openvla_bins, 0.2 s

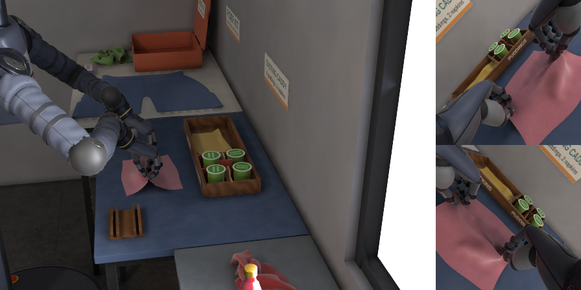R -229 90 1870, 1 90 44, 92 -18 36, 0, tips 14 43 123, 22 54 127, 4 63 124, -13 52 121, -28 55 109. L -259 21 2032, 1 89 45, -99 -4 11, 0, tips 17 -44 121, 21 -58 125, 4 -57 124, -13 -53 122, -28 -55 109. Base. Camera 960, -1 -90 -44

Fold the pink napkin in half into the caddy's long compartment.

128 128 128 128 128 128 0 128 128 128 128 128 128 128 128 128 128 128 128 128 128 128 128 124 126 128 128 128 1 128 128 128 128 128 128 128 128 128 128 128 128 128 128 128 128 128 128
